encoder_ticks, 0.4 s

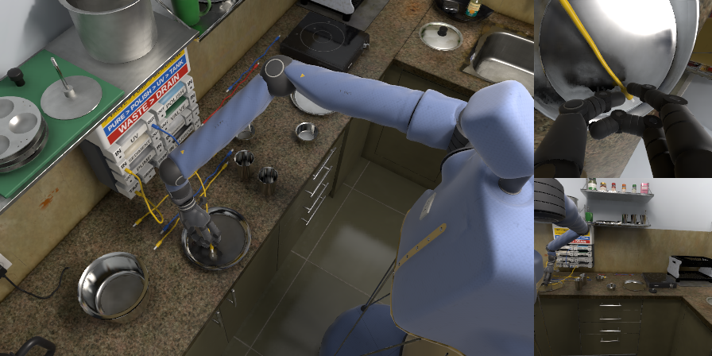R joints 85 16 -115 72 -63 30 -26, 768 -10 29, -39 24 -89, -91 7 41, 0, tips 0 -8 169, 15 15 177, -15 -26 119. Torso joints 858. Base. Camera 367 595 1502, 16 -53 -83, -95 -30 0
3011,2234,734,2864,1330,2387,1753,0,0,-8,169,15,15,177,-15,-26,119,858,0,0,2048

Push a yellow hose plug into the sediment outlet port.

3029,2343,816,2982,1339,2306,1933,0,0,9,158,15,-5,169,-15,-26,119,858,0,0,2048
